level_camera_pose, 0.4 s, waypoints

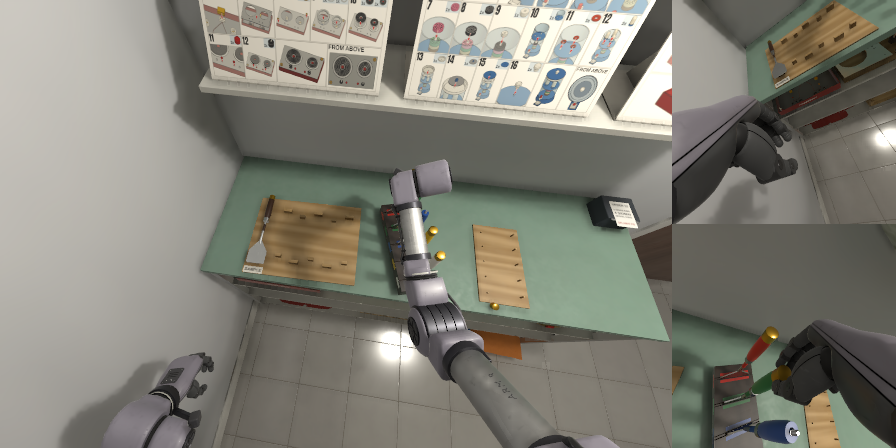R 258 671 441, -1 100 0, 53 1 85, 17, tips 14 31 124, 22 62 125, 5 62 125, -12 41 58, -27 38 53. L -339 779 -64, 3 98 -21, 7 -21 -98, 26, tips 15 -26 124, 22 -68 126, 5 -68 126, -11 -40 66, -27 -38 59. Base. Camera 993, 0 90 44, 100 0 0
R565668360499600500553501585017t500500500i500500500m500500500r500500500l500500500 L415695234503598479507479402026t500500500i500500500m500500500r500500500l500500500 B500500500

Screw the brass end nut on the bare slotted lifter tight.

R565668361500600500600500509002t503515496i499491497m500494498r500501498l500501499 L415695234503598479507479402027l500500499
